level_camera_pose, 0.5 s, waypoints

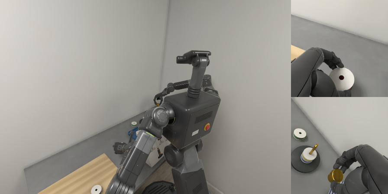R 163 607 1192, 0 100 0, -91 0 42, 23, tips 14 27 124, 25 65 126, 5 65 125, -11 43 56, -22 42 51. L -138 758 751, 6 72 69, 100 0 -9, 45, tips 16 -16 124, 24 -77 125, 6 -75 125, -10 -43 56, -22 -42 51. Base. Camera 828, 2 41 91, 100 -6 0
R541652548500600500409500542023t500500500i500500500m500500500r500500500l500500500 L466689438506572569600500491045t500500500i500500500m500500500r500500500l500500500 B500500500

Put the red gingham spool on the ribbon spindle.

R541652548500600500409500542009t503515496i499492498m501493498 L476685473542573554577502437031t501489499i499505500m500505499
